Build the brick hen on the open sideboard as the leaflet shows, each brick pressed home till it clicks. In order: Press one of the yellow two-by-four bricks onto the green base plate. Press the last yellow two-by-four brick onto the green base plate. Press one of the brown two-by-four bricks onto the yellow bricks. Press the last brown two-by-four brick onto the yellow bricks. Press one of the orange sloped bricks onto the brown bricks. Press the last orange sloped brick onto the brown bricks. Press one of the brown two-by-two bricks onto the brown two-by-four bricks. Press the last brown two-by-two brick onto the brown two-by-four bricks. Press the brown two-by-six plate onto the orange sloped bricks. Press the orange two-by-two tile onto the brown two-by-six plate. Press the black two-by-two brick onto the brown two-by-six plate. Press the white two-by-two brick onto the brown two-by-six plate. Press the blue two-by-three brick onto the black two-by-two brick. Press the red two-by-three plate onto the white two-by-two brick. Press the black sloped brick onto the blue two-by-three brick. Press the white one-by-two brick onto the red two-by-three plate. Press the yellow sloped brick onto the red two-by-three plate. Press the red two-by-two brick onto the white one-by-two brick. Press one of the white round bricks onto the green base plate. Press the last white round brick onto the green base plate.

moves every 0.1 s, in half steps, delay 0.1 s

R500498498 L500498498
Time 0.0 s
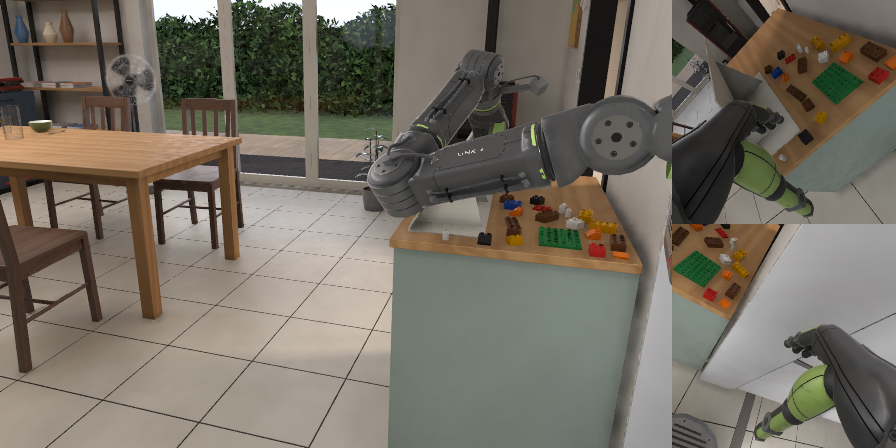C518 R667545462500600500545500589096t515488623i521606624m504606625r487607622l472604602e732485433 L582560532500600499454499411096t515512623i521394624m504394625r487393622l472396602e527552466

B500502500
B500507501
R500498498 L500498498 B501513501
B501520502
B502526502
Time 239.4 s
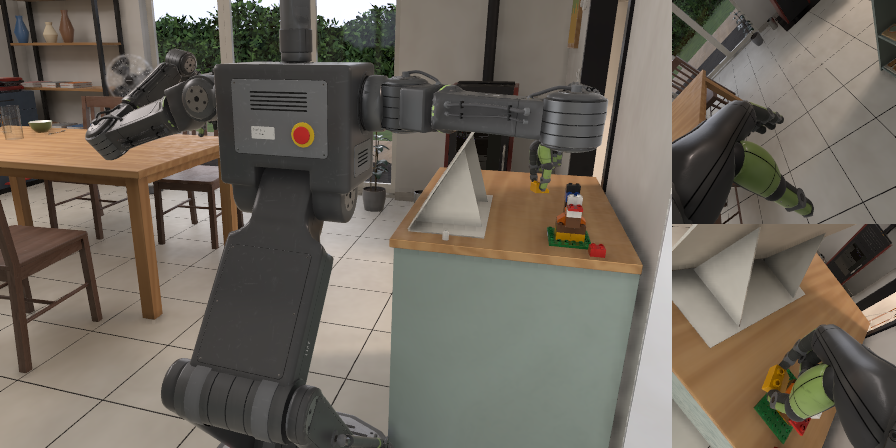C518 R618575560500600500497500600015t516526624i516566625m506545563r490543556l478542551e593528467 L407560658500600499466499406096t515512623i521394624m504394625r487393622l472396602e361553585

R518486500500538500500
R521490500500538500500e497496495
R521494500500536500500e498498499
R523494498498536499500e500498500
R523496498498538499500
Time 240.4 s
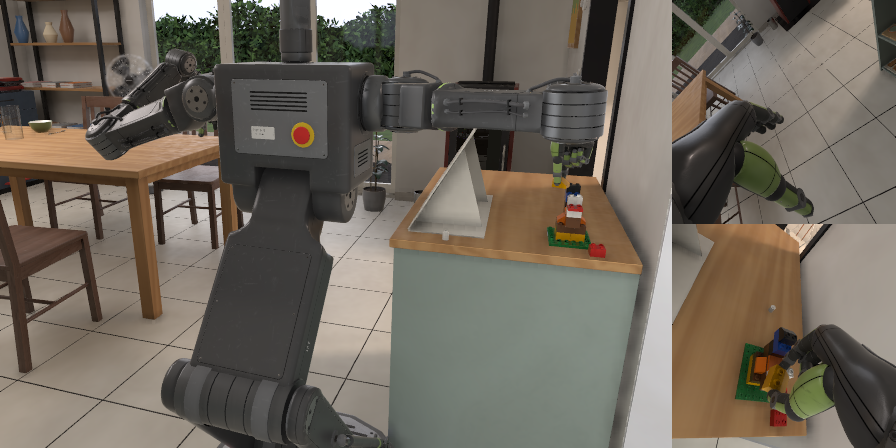C518 R630572559500600500562500578015t516526624i516566625m506545563r490543556l478542551e592525466 L407560658500600499466499406096t515512623i521394624m504394625r487393622l472396602e361553585

R523500498498538499500e512504513
R521500500500538500500e514504517
R524502499500538500500e516502519
R523502498500536500500e516502521
R523502498500536500500
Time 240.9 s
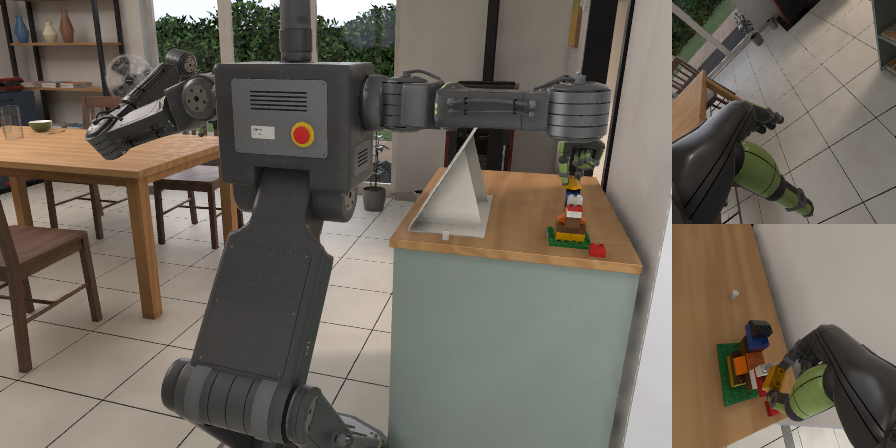C518 R636573558500600500586500551015t516526624i516566625m506545563r490543556l478542551e596525470 L407560658500600499466499406096t515512623i521394624m504394625r487393622l472396602e361553585

R521504500498538499500
R521506500498538499500
R516510500500538500500
R510514501500534500500
R506510500498520499500
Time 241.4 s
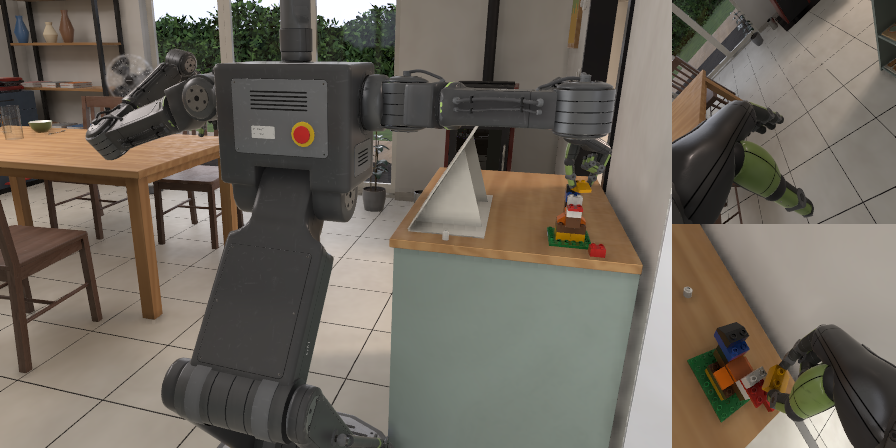C518 R641575558500600500598500518015t516526624i516566625m506545563r490543556l478542551e600525477 L408560658500600499466499406096t515512623i521394624m504394625r487393622l472396602e361553585

R501504498498508499500
Rt503521494
hold
R499498502
hold
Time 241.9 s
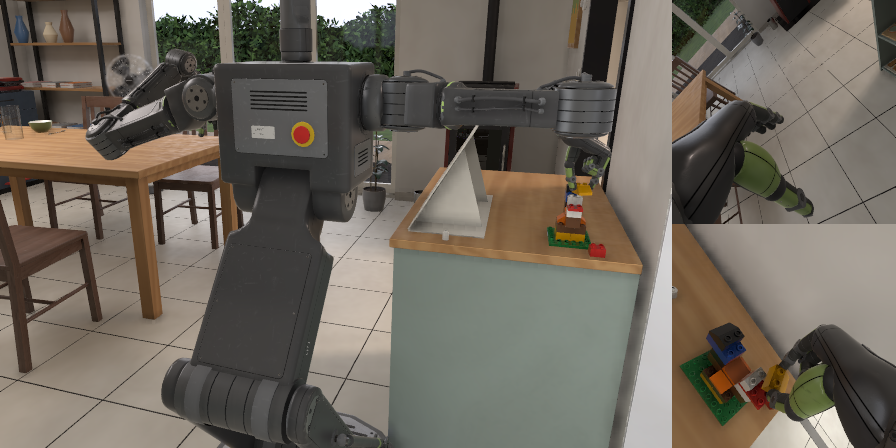C518 R642576558501600500599500512015t516526624i516566625m506545563r490543556l478542551e602525479 L407560658500600499466499406096t515512623i521394624m504394625r487393622l472396602e361553585

R499492502500504500500
R496484499500510500500
R493484499500518500500
R492492501500526500500
R492500501500530500500
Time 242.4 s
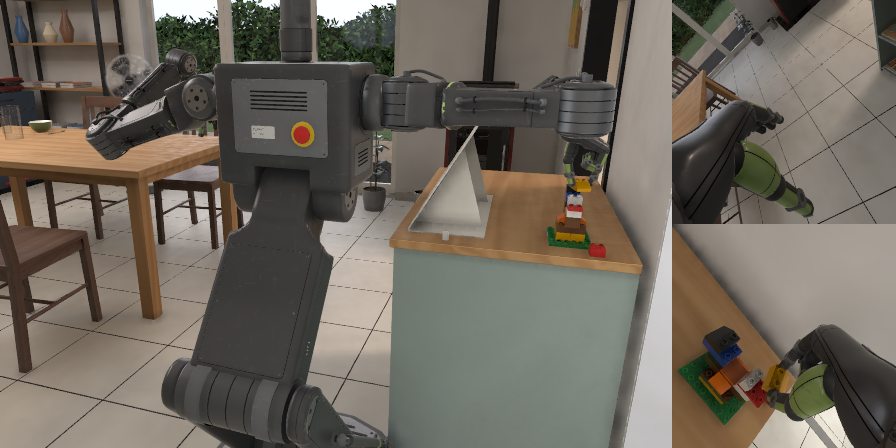C518 R641573558500600500600500502015t516526624i516566625m506545563r490543556l478542551e603525480 L407560658500600499466499406096t515512623i521394624m504394625r487393622l472396602e361553585

R493506502500530500500
R496510499500530500500
R497510500499530502500
R500508500499524502500
R500502500500512500500
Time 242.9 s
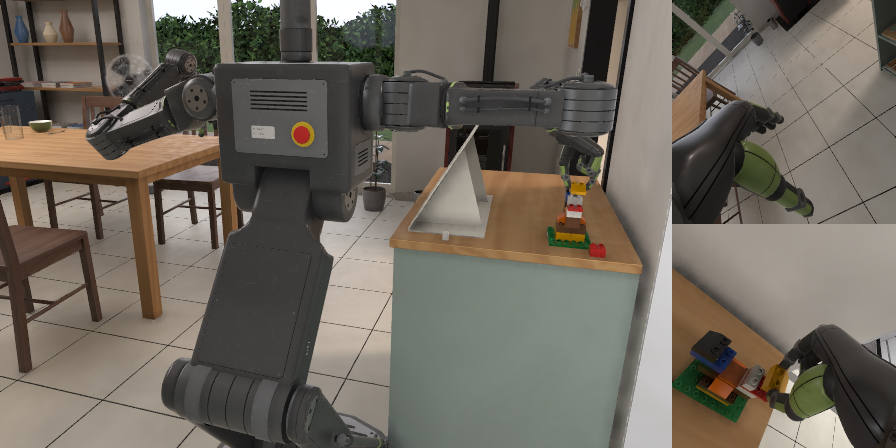C518 R639576558500600500596500474015t516526624i516566625m506545563r490543556l478542551e606525487 L408560658500600499466499406096t515512623i521394624m504394625r487393622l472396602e361553585

hold
hold
R498514499498498499500
R500526497
R498524499498498499500
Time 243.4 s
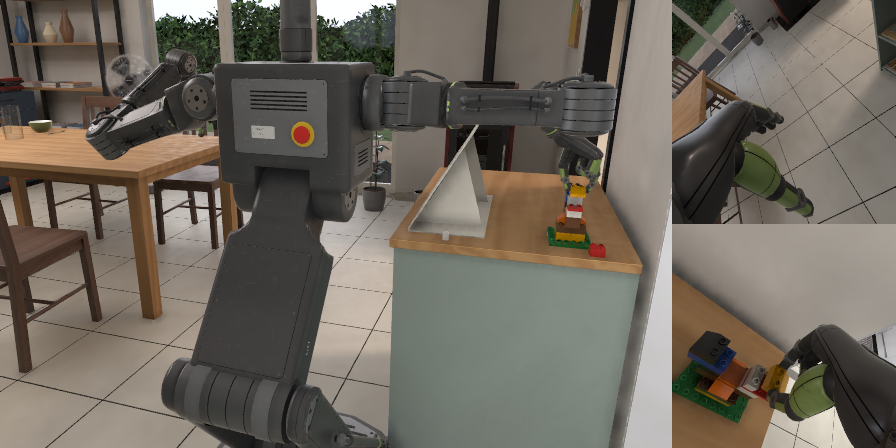C518 R639578558500600499596499471015t516526624i516566625m506545563r490543556l478542551e607526488 L407560658500600499466499406096t515512623i521394624m504394625r487393622l472396602e361553585

R499514502498498499500
R499510502
R500510500
hold
hold
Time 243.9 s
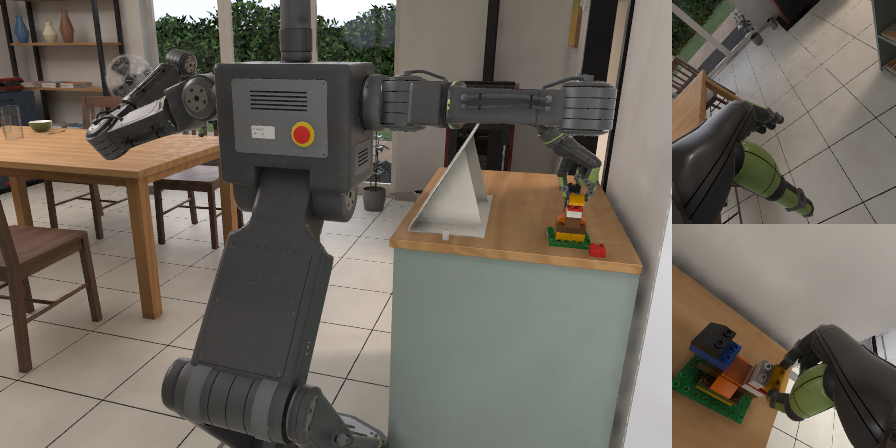C518 R639582558501600498596499472015t516526624i516566625m506545563r490543556l478542551e607526489 L408560658500600499466499406096t515512623i521394624m504394625r487393622l472396602e361553585

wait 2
R500500500
R500504500
R500506500
R500504500
R500504500
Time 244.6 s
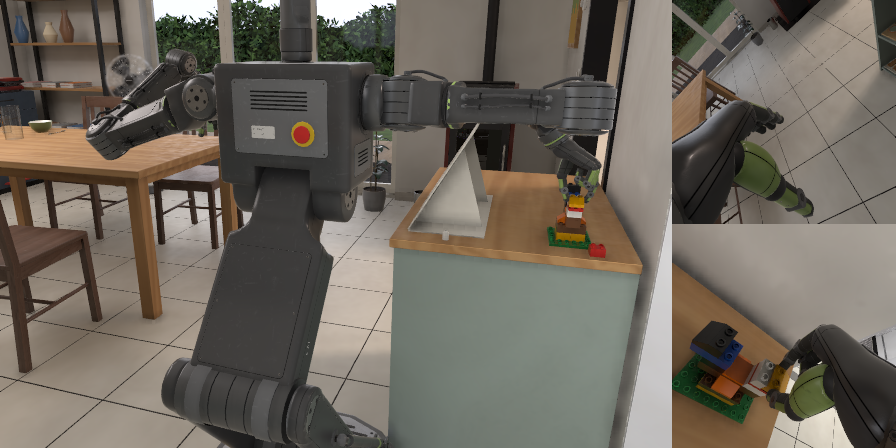C518 R639583558501600499596499472015t516526624i516566625m506545563r490543556l478542551e607526489 L407560658500600499466499406096t515512623i521394624m504394625r487393622l472396602e361553585

R498506499
R498508499
hold
hold
R500508500t502525492i503475491
R498512499t504536485i506465484
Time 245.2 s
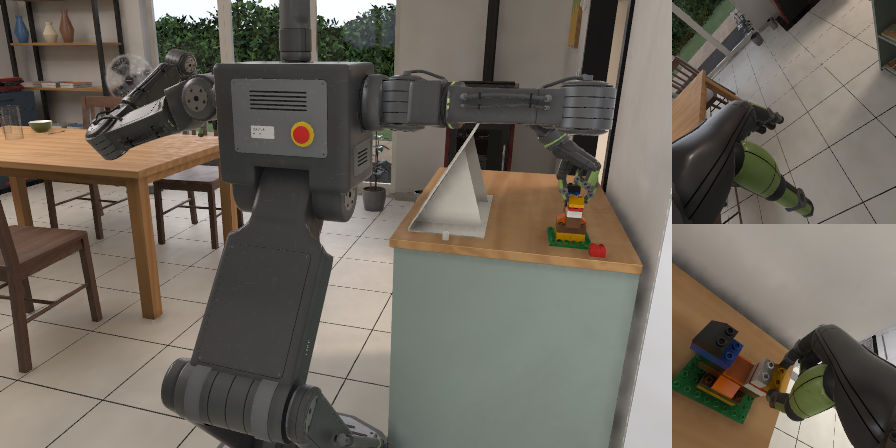C518 R639584558501600499596498472015t516526624i516566625m506545563r490543556l478542551e607526489 L407560658500600499466499406096t515512623i521394624m504394625r487393622l472396602e361553585

R498518499t504537484i506464483
R497520497t504538484i507463483
R497520497i507463482
R498524496
R498526496
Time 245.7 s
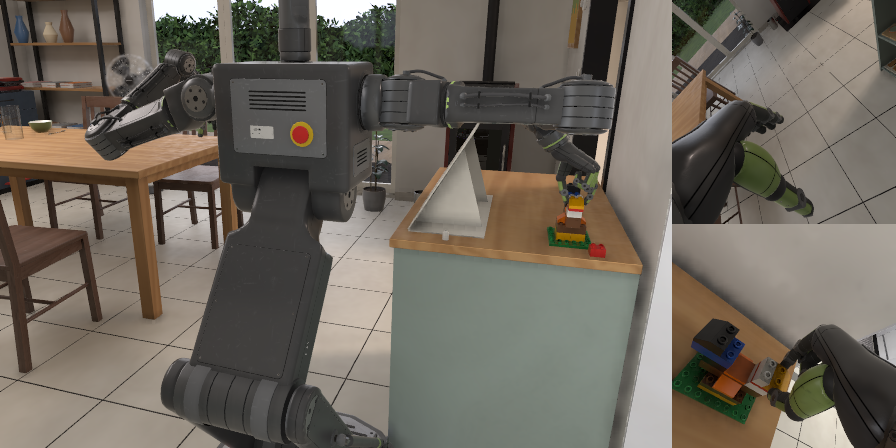C518 R639585558502600500596498472014t516527624i515567625m506545563r490543556l478542551e607526489 L407560657500600499466499406096t515512623i521394624m504394625r487393622l472396602e361553585

R497528497
hold
R498528496
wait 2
R504498501t501519494i503479493
R504494501t500499500i500499500
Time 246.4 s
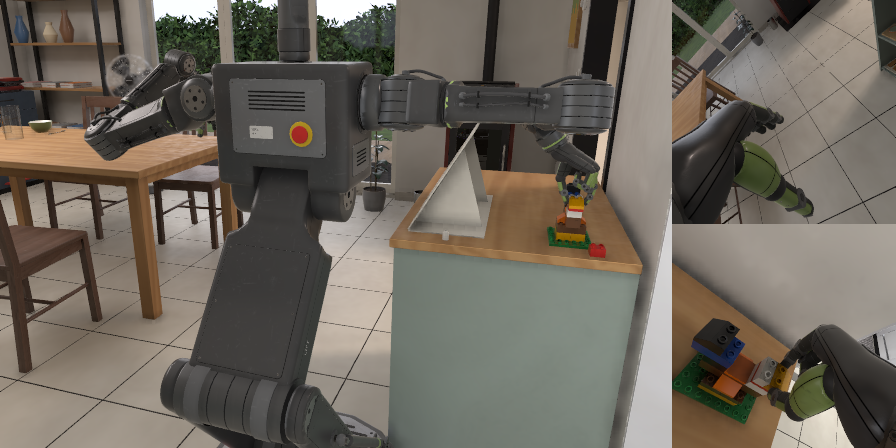C518 R639585558502600500596498472013t516528624i515567625m506545563r490543556l478542551e607526489 L407560657500600499466499406096t515512623i521394624m504394625r487393622l472396602e361553585

R504496501t500498500i500502500
Rt500497500i500505500
R498494499t500491500i500511500m500499503r500499502l500499501
R498492499t500488500i500512500m500499507r500498506l501497503
R500482500t500492500i500507500m500498507r500499505l500498504
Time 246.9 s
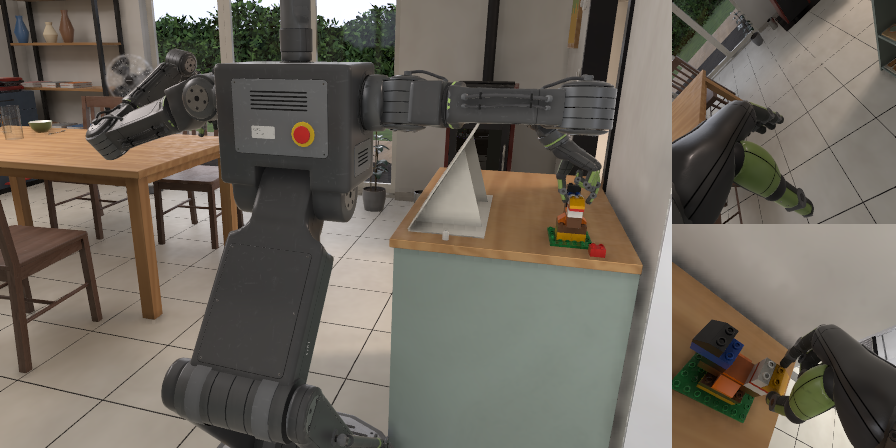C518 R640584558501600499596499472024t516520624i515575625m506544564r490542557l478542551e607526489 L407560658500600499466499406096t515512623i521394624m504394625r487393622l472396602e361553585

R498474496m500499507r500499503l501498506
R487482478506500500500i500499500m500500505r500499505
R476500457514500496500t499500500l501500504
R476526433521500494500r500500504
R486546423528500495500m500500501l500500502
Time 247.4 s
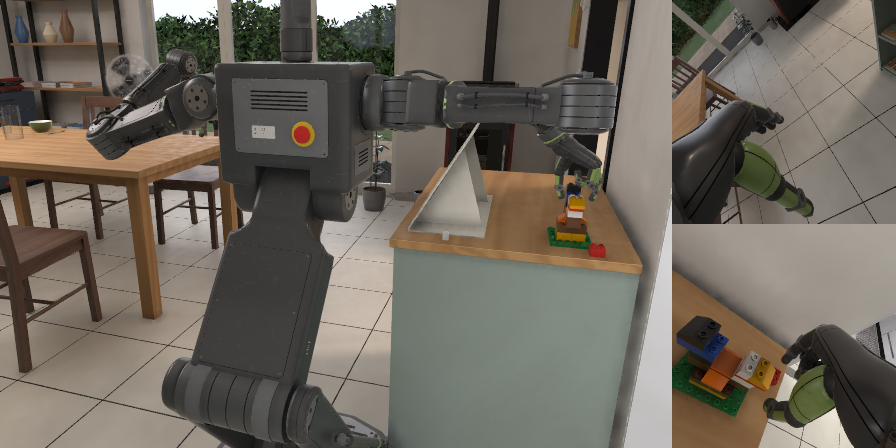C518 R637581552503600505596499472032t515514624i515579625m506544573r490540564l479539558e603524482 L408560658500600499466499406096t515512623i521394624m504394625r487393622l472396602e361553585

R525554443529500496500e447488429
R560552469528500495500r500500501e472502466
R562548489522500495500e491510489
R545540496517500496500
R524520499
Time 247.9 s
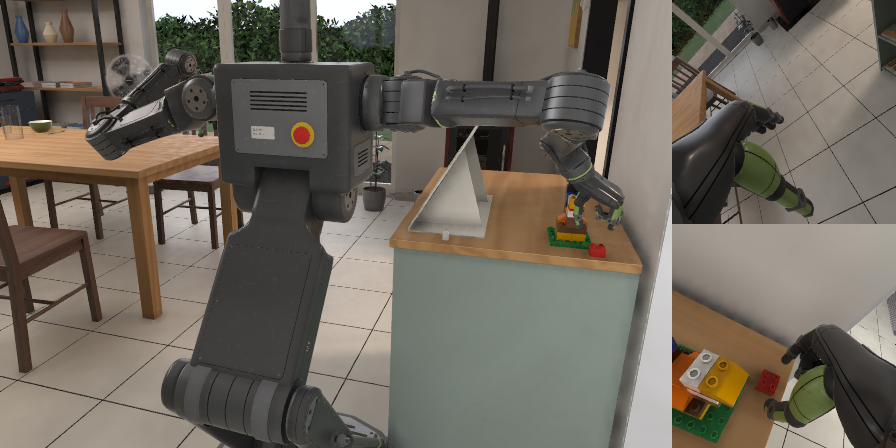C518 R646595541507596529596501473032t515514624i515579625m506543574r490540566l478539560e593522467 L408560657500600499466499406096t515512623i521394624m504394625r487393622l472396602e361553585

R508504499
hold
hold
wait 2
R500500503
hold
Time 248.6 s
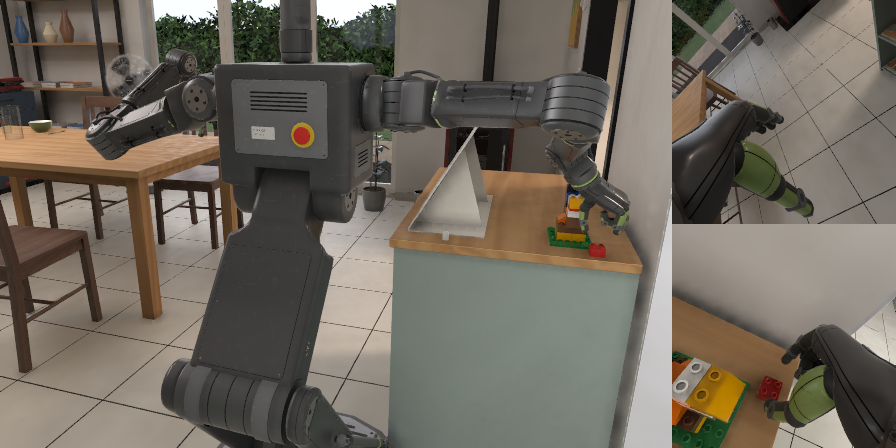C518 R648597541508595531596501473032t515514624i515579625m506543574r490540566l478539560e593523467 L408560657500600499466499406096t515512623i521394624m504394625r487393622l472396602e361553585

R500500503
hold
hold
hold
R499524502504502498500
R497550503505504497500
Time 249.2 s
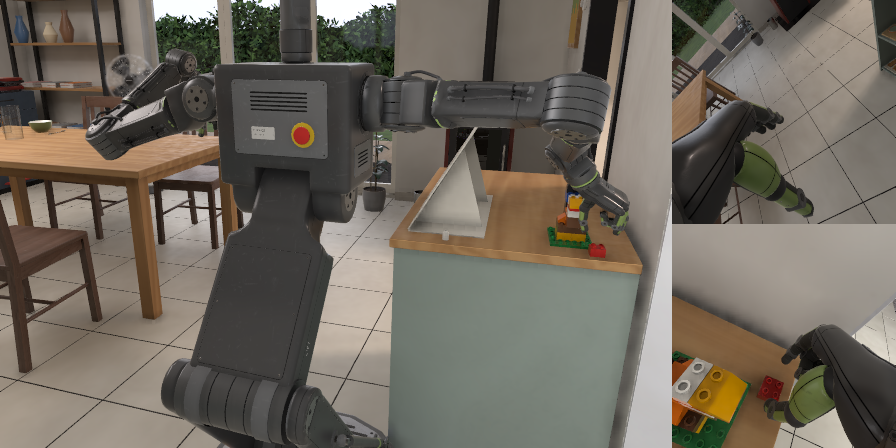C518 R648597542508595531596501473032t515514624i515579625m506543574r490540566l478539560e593523467 L407560657500600499466499406096t515512623i521394624m504394625r487393622l472396602e361553585

R499552502503502497500
R500540503
R500522500
hold
hold
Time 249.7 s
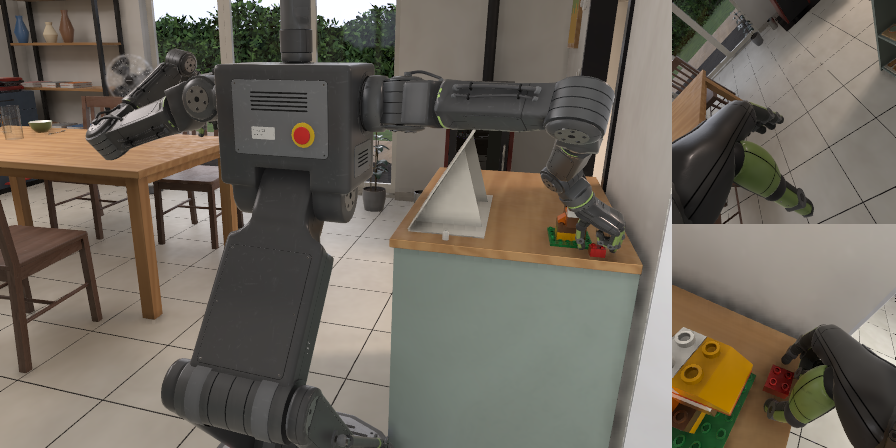C518 R648608542510594533596500471032t515514624i515579625m506543574r490540566l478539560e596524471 L408560658500600499466499406096t515512623i521394624m504394625r487393622l472396602e361553585

R499498502
R499500502t500506500i500494500
R499500502t500512500i500488500
Ri500488500
Rt500510500i500488500
Rt500509500i500495500
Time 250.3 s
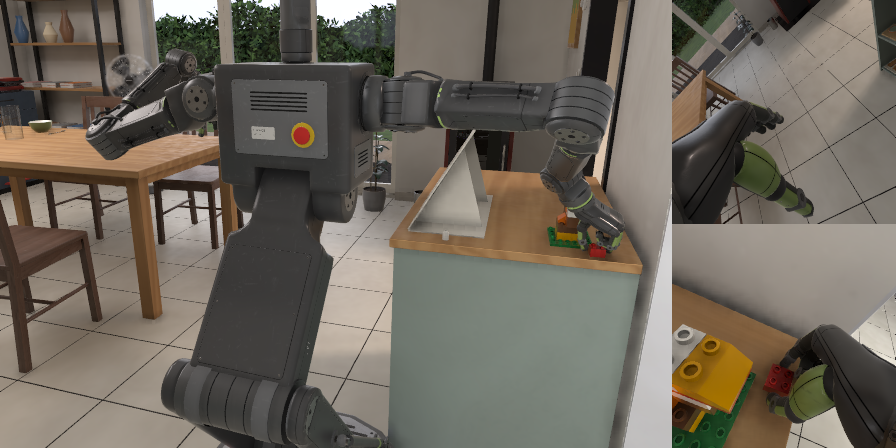C518 R648608542510594533596500471018t515523624i515569626m506543574r490540566l478539560e596524471 L408560658500600499466499406096t515512623i521394624m504394625r487393622l472396602e361553585

Rt501504499i501493498m500500499r500500499l501500499
R497500500t501512496i502485495m500500497r500500497l501500497
Rt502518494i503478492
Rt502520494i503481493m500500497r500500497
Rt502522494i503480493m500500497r500500497l501501497
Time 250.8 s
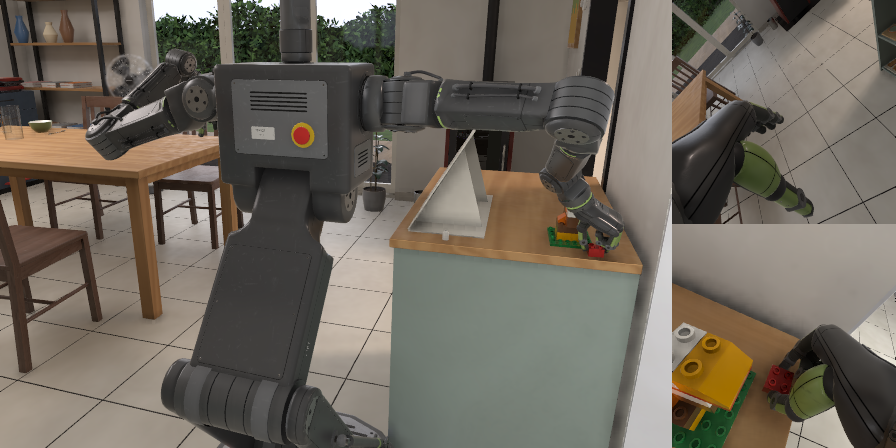C518 R647608542510594533596500471015t515525624i515566625m507544572r490540564l479539557e596524471 L407560657500600499466499406096t515512623i521394624m504394625r487393622l472396602e361553585

Rm500500497
R502494501i503480494m500500497r500500497
R502472501m500500497r500501497l500500498
R499448502
R499424502m500500497r500501497l500500498
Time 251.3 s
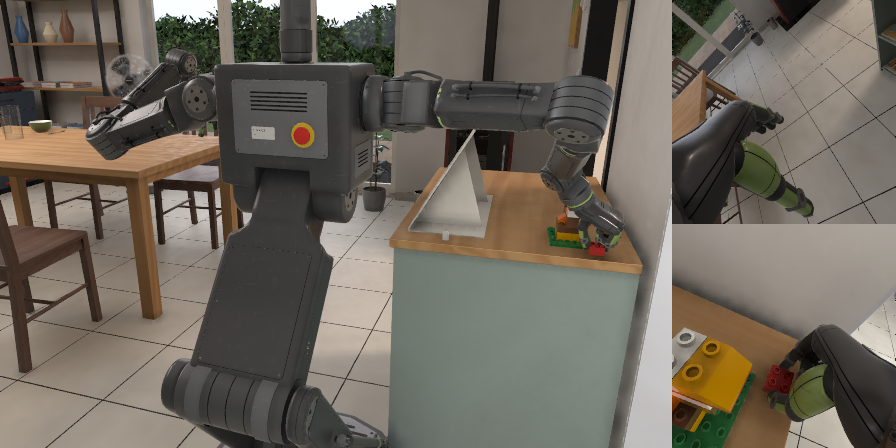C518 R648606542510594533596500471015t515525624i515566625m507544567r490540560l479540554e596524470 L408560658500600499466499406096t515512623i521394624m504394625r487393622l472396602e361553585

R499410502
R499404502e477492475
R498404506m500501498r500501499l500501499e483498483
R491412526e500502500
R483430548
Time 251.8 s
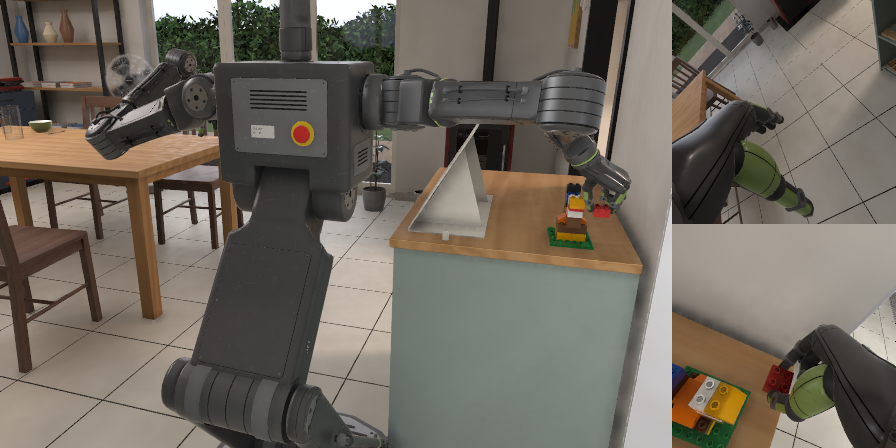C518 R647582542510594533596500471015t515525624i515566625m507544564r490541557l479540552e590521464 L407560657500600499466499406096t515512623i521394624m504394625r487393622l472396602e361552585

R479458569500502500500t501521494r499501499l500501499
R477488574
R478508563
R485518542
R493514520
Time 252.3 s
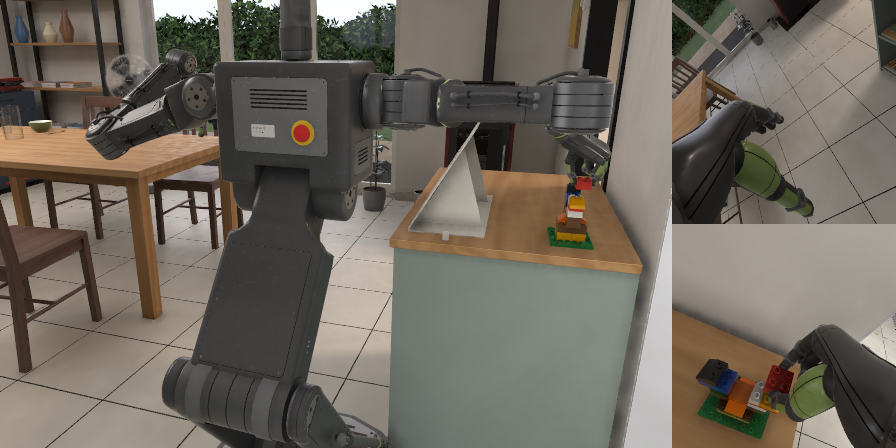C518 R642573558510594533595500470015t514525624i515566625m507545563r490542556l478542551e599523474 L408560658500600499466499406096t515512623i521394624m504394625r487393622l472396602e361552585

hold
hold
hold
hold
hold
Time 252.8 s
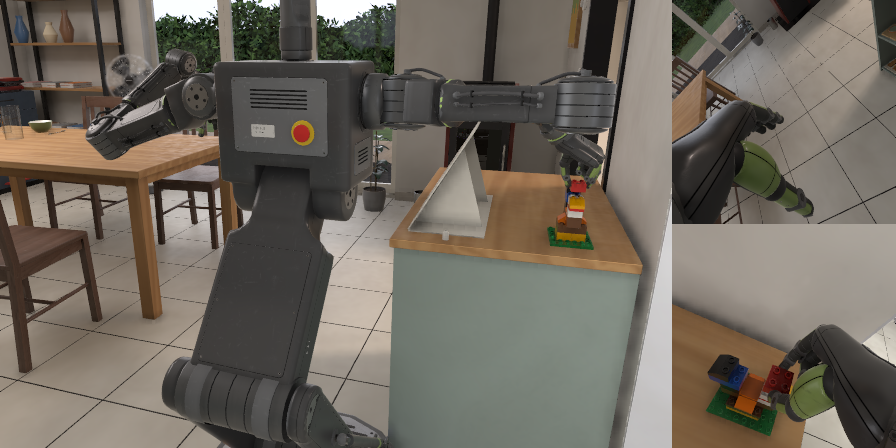C518 R641575561510594533595500470015t514525624i515566625m507545563r489542556l478542551e600523477 L407560658500600499466499406096t515512623i521394624m504394625r487393622l472396602e361552585

R500508500
R500516500
R500512500
hold
hold
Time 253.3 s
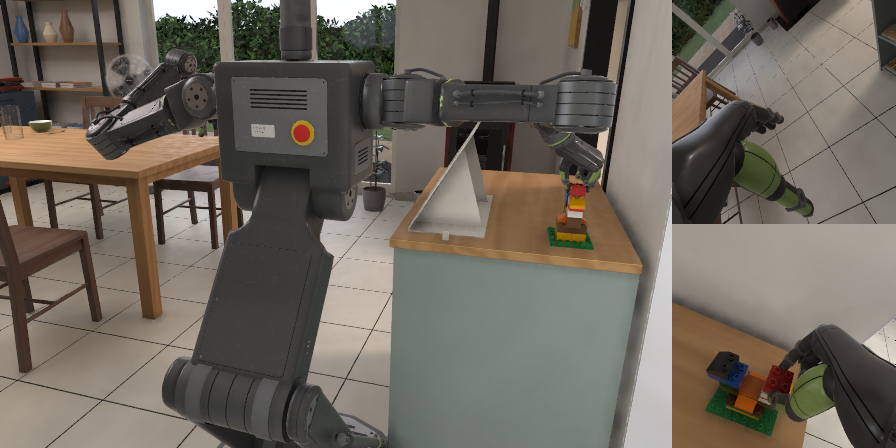C518 R641578561510594533595500470015t514525624i515566625m507545563r489542556l478542551e600523477 L408560658500600499466499406096t515512623i521394624m504394625r487393622l472396602e361552585

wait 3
R498500499
hold
R500502500
R500504500
R499504502
R499504502
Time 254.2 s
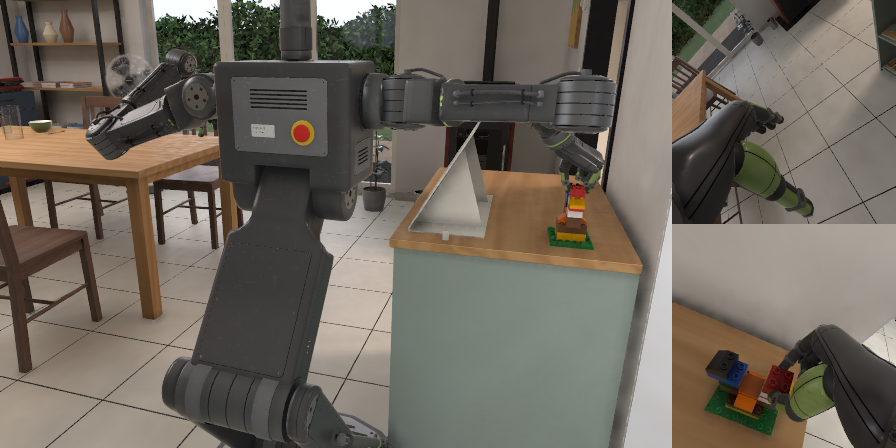C518 R641578560510594533595500470015t514525624i515566625m507545563r489542556l478542551e600523477 L407560658500600499466499406096t515512623i521394624m504394625r487393622l472396602e361552585

R499506502
hold
hold
R500506500t503525492i504475491r500501500
R498510499t505536485i506465483
R497516500t505537484i507464482
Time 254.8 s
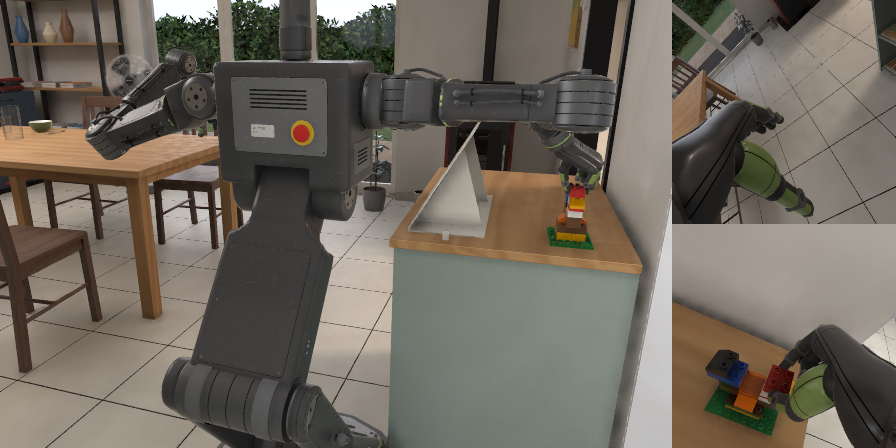C518 R641579560511594533595500470015t515525624i515566625m507545563r490542556l478542551e600523477 L407560658500600499466499406096t515512623i521394624m504394625r487393622l472396602e361552585

R497520500t505538484i507463482
R497520500i506462482
R497522500
R497526500
R497528500
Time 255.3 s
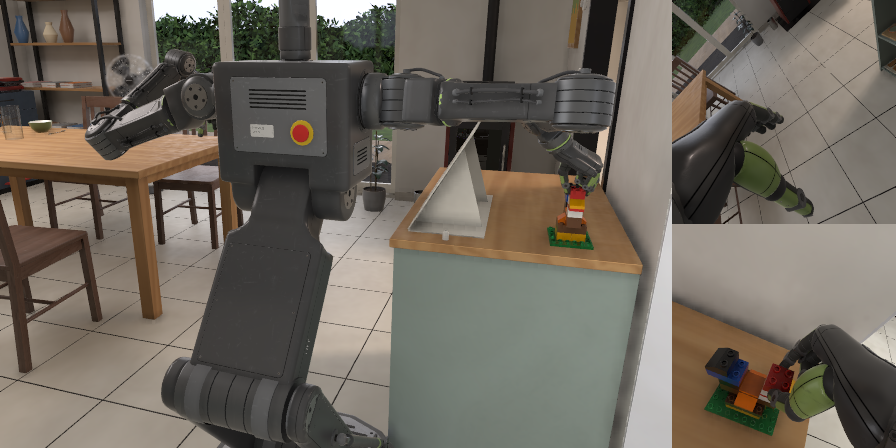C518 R640580560512593534595499470014t516527624i516566625m507545563r490543556l478542551e600523477 L407560657500600499466499406096t515512623i521394624m504394625r487393622l472396602e361552585

R497528500
hold
hold
R503500503t503534486i506463483
R503498503t502530489i505467486
R499500504t502528490i504470488
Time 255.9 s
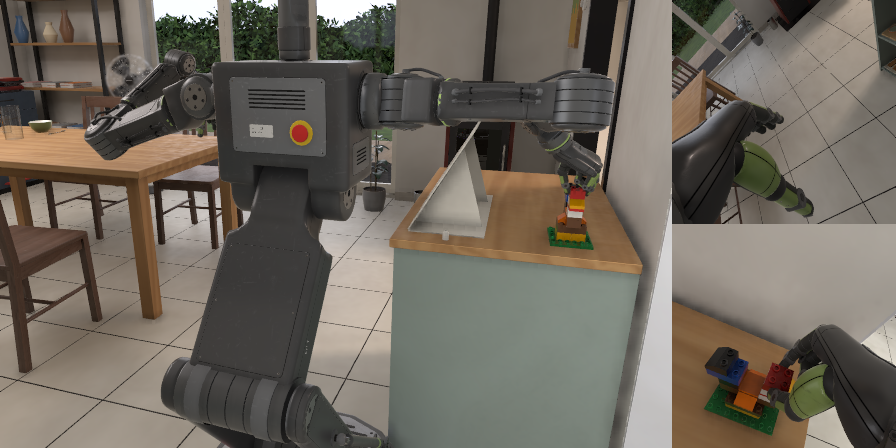C518 R640580560511594534595500470014t516527624i516566626m507545563r490543556l478542551e600522477 L407560657500600499466499406096t515512623i521394624m504394625r487393622l472396602e361552585

R489500501t502526491i505472489
R482500503t502524492i504474490
R479498500t502523493i500474491
R482498500i499475491
R489500501500498500500t504522493i502476491
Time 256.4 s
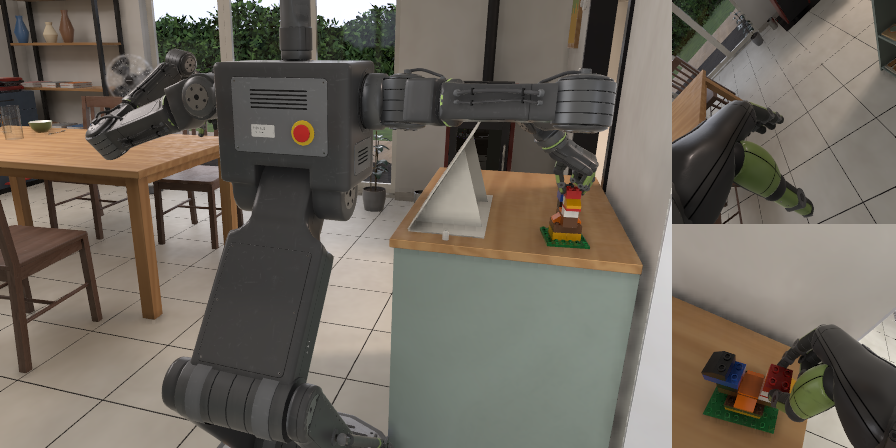C518 R637580561510594533595500470014t514526624i516567626m507545563r490543556l478542551e600522477 L407560658500600499466499406096t515512623i521394624m504394625r487393622l472396602e361552585

R493500502i503477492
hold
Rt503522494
hold
Rt501516496i501483495
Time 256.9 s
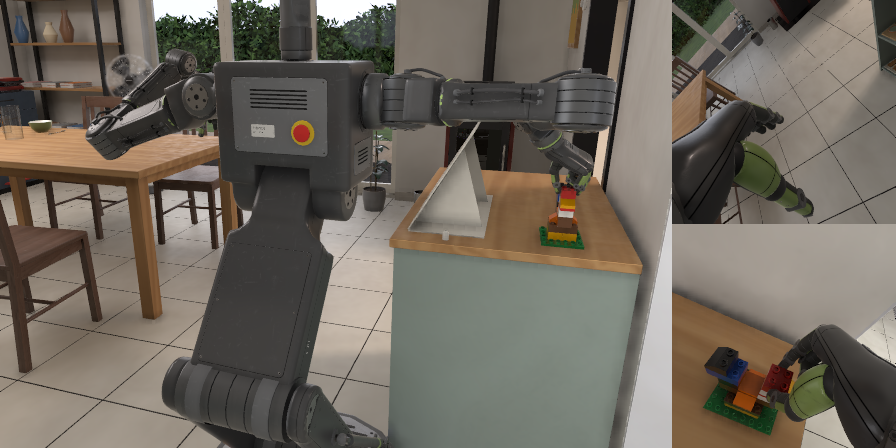C518 R635580561510594533596500471015t516525624i516566626m507545563r490543556l478542551e600522477 L407560658500600499466499406096t515512623i521394624m504394625r487393622l472396602e361552585

Rt500506499i500494499
R502502501t500499500i500501500
R500502500t500497500i501503500
R500500500t501496500i501505500
R500498500t500491500i500511500m500499505r500498503l501498504
R502492501t499494500i499509500m500498507r500499503l500499503
R500472500i499505500m500498508r500498507l501498506
R500456500m499500506r500500504
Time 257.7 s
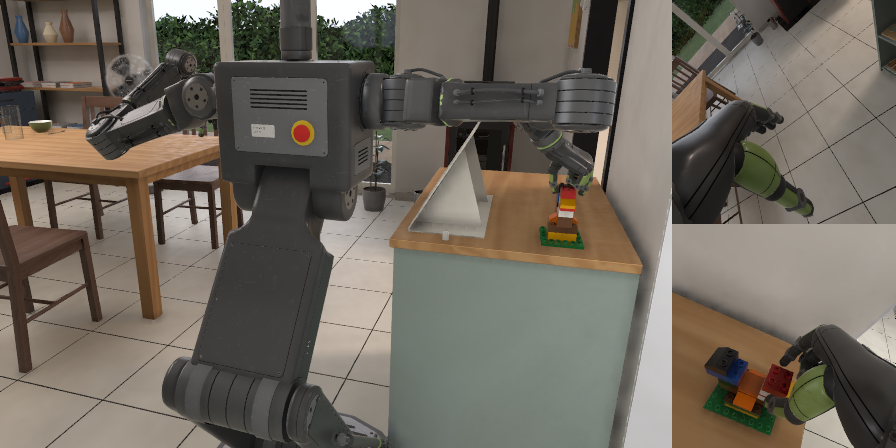C518 R635579561510594533596500471028t516517624i516577626m507543567r490542558l478540553e600522476 L408560658500600499466499406096t515512623i521394624m504394625r487393622l472396602e361552585

R499468502m499501504r500500504l500500503
R499488502r500500502l500500502
Rm500500502r500500502
hold
R502500504t500505500i500494499r500499502l501500502
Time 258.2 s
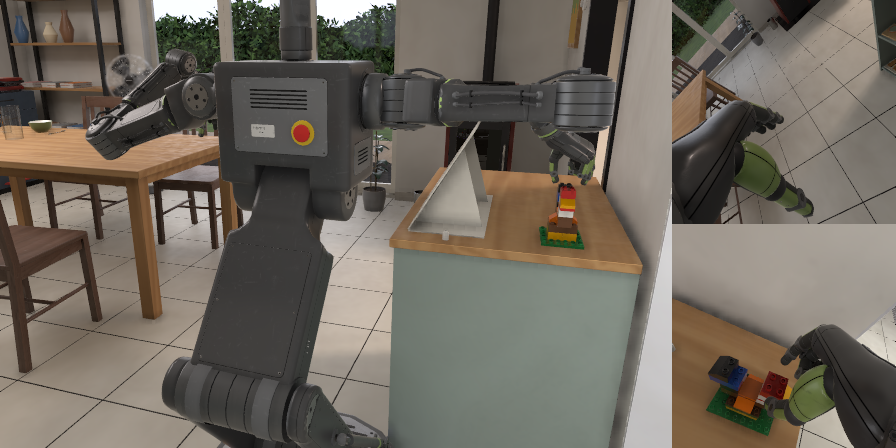C518 R635573561510594533596500471029t515516624i516577626m506543574r490541564l478539558e600522476 L407560658500600499466499406096t515512623i521394624m504394625r487393622l472396602e361552585

R512498526
R526496553500498500500t500505500
R536496578t500501500i500499500
R542496593500496500500t500507499i500493499m500500498r500500499l500500499
R544498597t500503500i500498500m500501500r501500500
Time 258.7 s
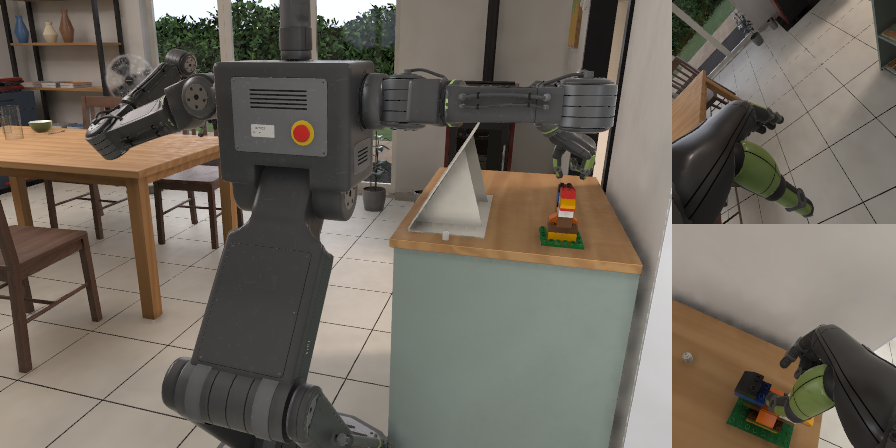C518 R641573574509594533596500472021t515521624i516572625m506543574r490540566l479539560e605524486 L407560657500600499466499406096t515512623i521394624m504394625r487393622l472396602e361552585

R544500597500496500500t501511498i501490498m500500498r500500498l500500498
R544510594t499498501i499502501m500500501r500500501l500500501
R543522591500496497500m500500501l500500501
R538544582500496497500t499494501e509516583
R534562571501496498500e504512576
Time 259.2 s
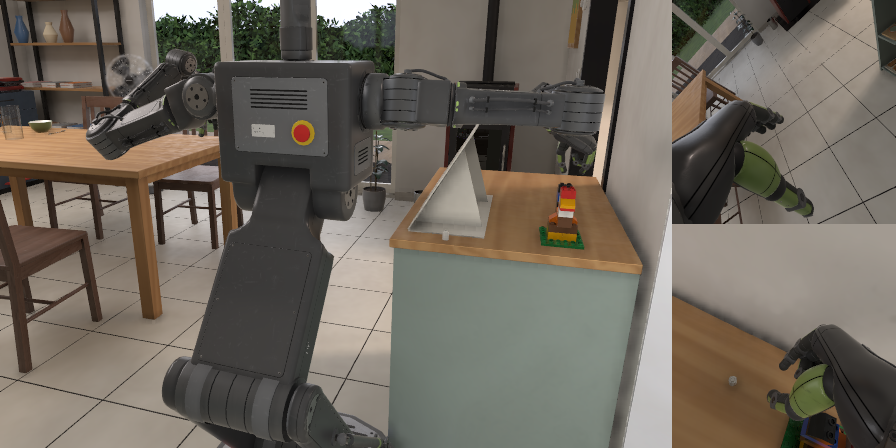C518 R653577600508594533597501476017t515524625i515570626m506543574r490540566l478539560e612529511 L408560658500600499466499406096t515512623i521394624m504394625r487393622l472396602e361552585

R531570560e499520572
R526572550501498498500
R519566537501498498500
R512552523501498498500
R505528510
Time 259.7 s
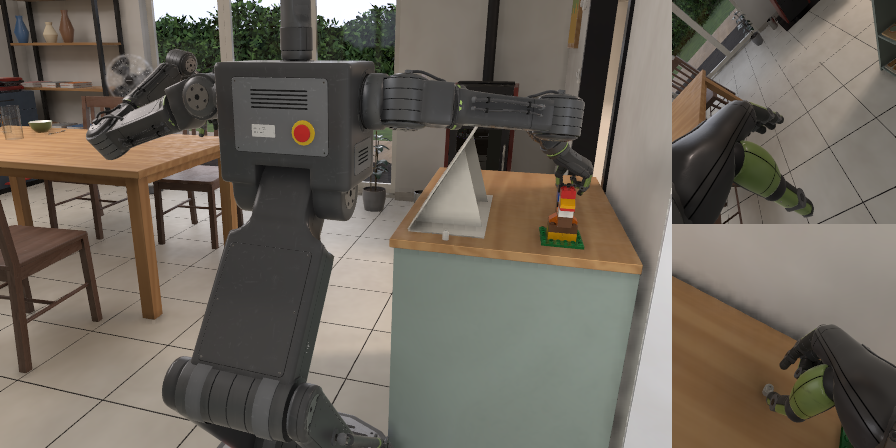C518 R660595614507594533598501478019t515523624i515570626m506543574r490540566l478539560e612535530 L408560658500600499466499406096t515512623i521394624m504394625r487393622l472396602e361552585

hold
hold
hold
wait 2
R500498497
R500498494
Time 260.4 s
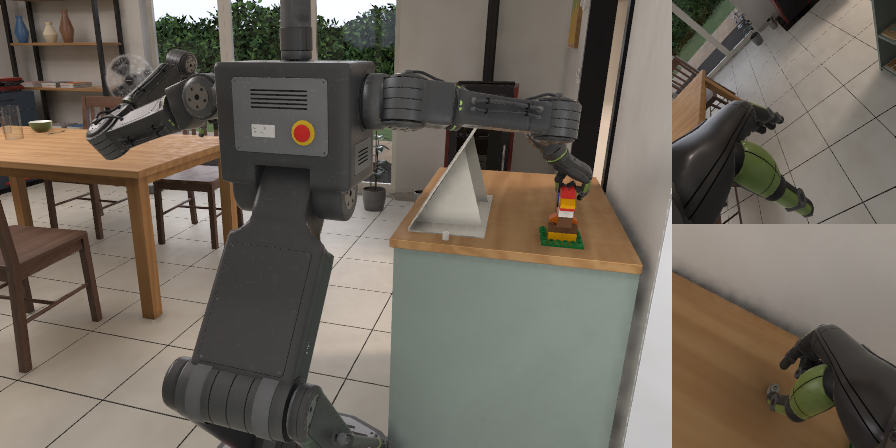C518 R660598615507594533598500479019t515523624i515570626m506543574r490540566l478539560e611536532 L408560658500600499466499406096t515512623i521394624m504394625r487393622l472396602e361553585

hold
hold
hold
R497520500
R497544500
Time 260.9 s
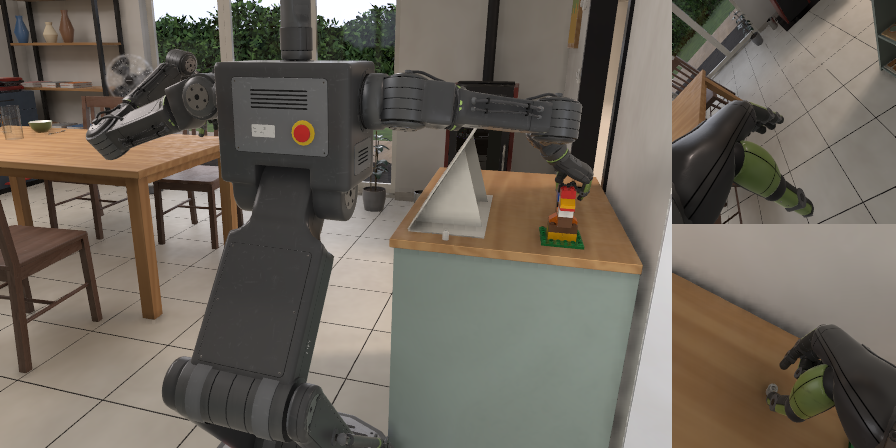C518 R660598615507594533598500479019t515523624i515570626m506543574r490540566l478539560e611536531 L408560658500600499466499406096t515512623i521394624m504394625r487393622l472396602e361553585

R497548497
R500536497
R498518499
hold
hold
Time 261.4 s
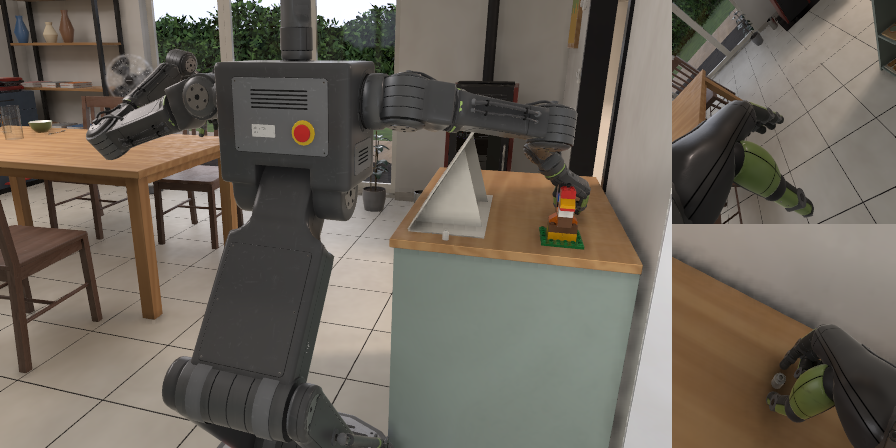C518 R660608615507594533598500479019t515523624i515570626m506543574r490540566l478539560e610540533 L408560658500600499466499406096t515512623i521394624m504394625r487393622l472396602e361553585

hold
Rt500506500i500494500
hold
Rt500506500i500493500
Rt500505500i500493500
Rt500504500i500494500
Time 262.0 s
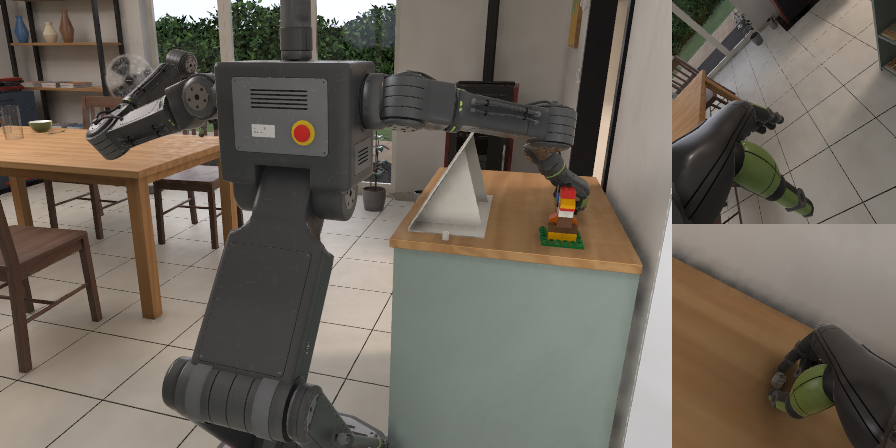C518 R660608615507594533598500479011t515528624i515565626m506543574r490540566l478539560e610540533 L408560658500600499466499406096t515512623i521394624m504394625r487393622l472396602e361553585

Rt500504500i501493500
Rt500505500i501493500
Rt500503499i501495499
Rt501511496i502489495m500500498r500500498l501500498
Rt502518493i503482492m500500497r500500497
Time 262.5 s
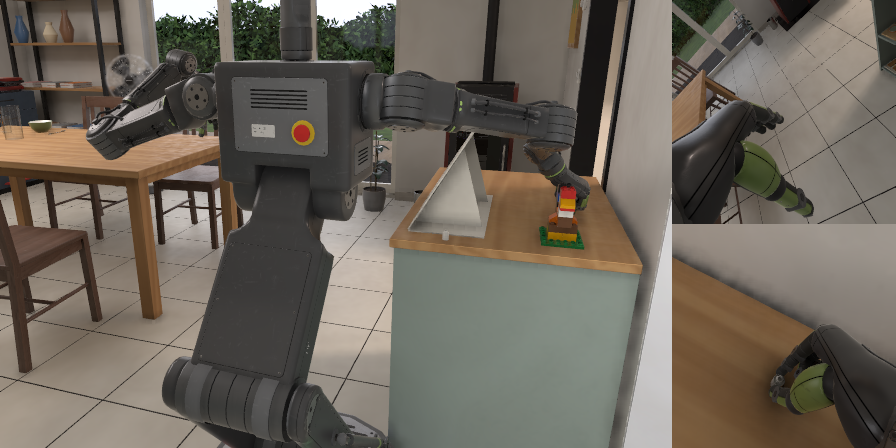C518 R660608615507594533598500479005t515531625i516559627m506543574r490540566l478539560e610540533 L408560658500600499466499406096t515512623i521394624m504394625r487393622l472396602e361553585

Rt502521492i503481491l501500497
R500498497t502520493m500500497r500500497
Rm500500497r500500497l501500497
Rm500500497r500500497
Rm500500497r500500497l500500498
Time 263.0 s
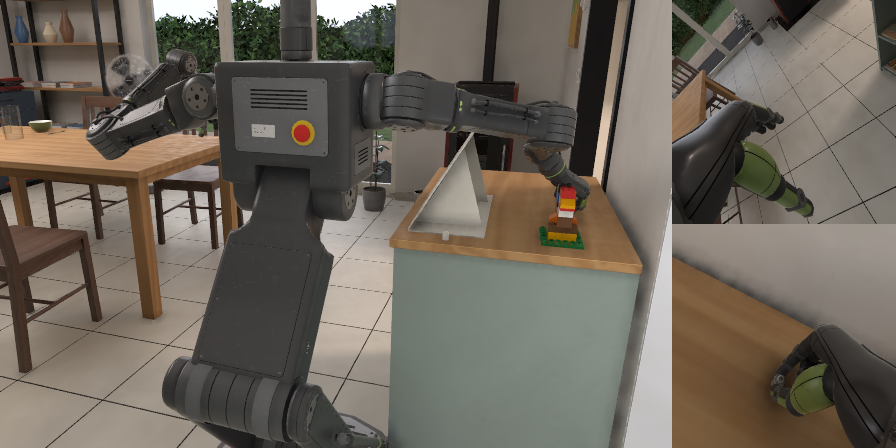C518 R660608615507594533598500479003t515533624i516557625m506544570r490540562l479539556e611540533 L408560658500600499466499406096t515512623i521394624m504394625r487393622l472396602e361553585

R500494497m500500497r500500497l500500498
R499474489
R499452473500502500500m500500497r500501497l500501498
R500446445497506503500
R499452421495508503500
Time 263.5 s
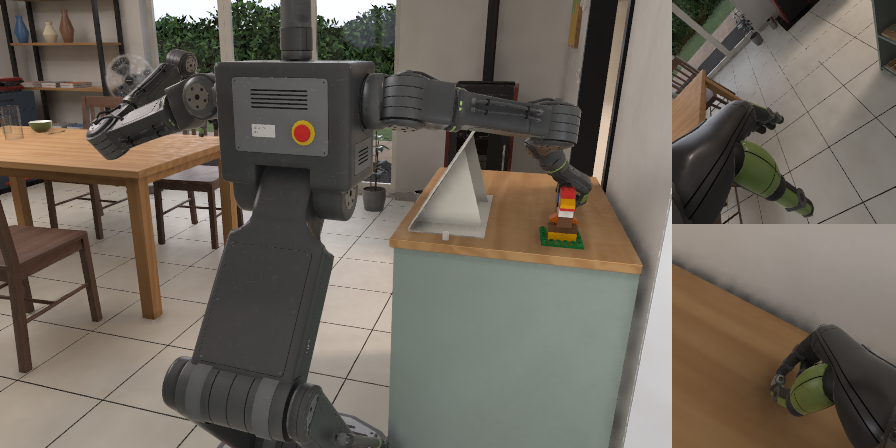C518 R660603612507594533598500478003t515533624i516557625m506544566r490540558l479540553e611538529 L408560658500600499466499406096t515512623i521394624m504394625r487393622l472396602e361553585

R499458408496508505500t503520493m500501497r499501499l500501499
R499464402496508505500
R500466401496508505500
R499464402497508503500r500502499l500501499
R496464402497506503500
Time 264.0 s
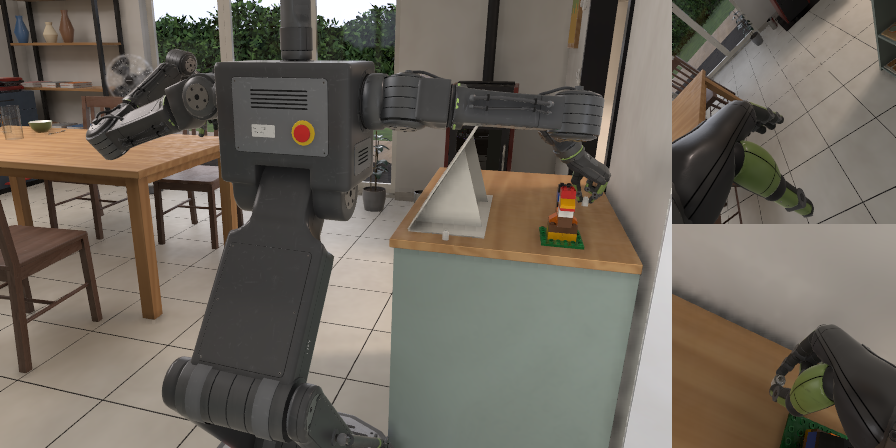C518 R660592588506595529595503470004t515533624i516557625m506545563r490541557l478541552e612531508 L408560658500600499466499406096t515512623i521394624m504394625r487393622l472396602e361552585

R492468401497506503500
R483472402499506502500
R471478405500504500500e464476412
R455486410500504500500e457482417
R441496418500506500500
